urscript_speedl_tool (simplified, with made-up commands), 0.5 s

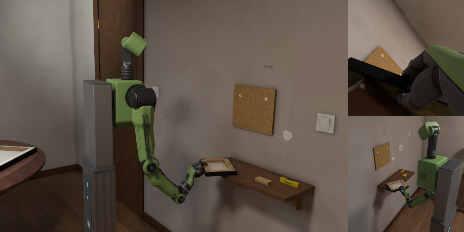R 189 630 1760, 92 -21 35, -19 -98 -7, 15, tips 15 34 124, 24 64 126, 6 65 125, -10 40 59. Base. Camera 1517, 0 19 98, 100 -2 0

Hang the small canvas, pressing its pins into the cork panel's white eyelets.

speedl(in_tool([-0.027, 0.111, -0.009, -0.37, -0.09, -0.04]), a=5)
rq_move(254)
set_thumb([0.000, 0.000, 0.000])
set_index([0.000, 0.000, 0.000])
set_middle([0.000, 0.000, 0.000])
set_ring([0.000, 0.004, -0.006])
set_base([0.000, 0.000, 0.000])
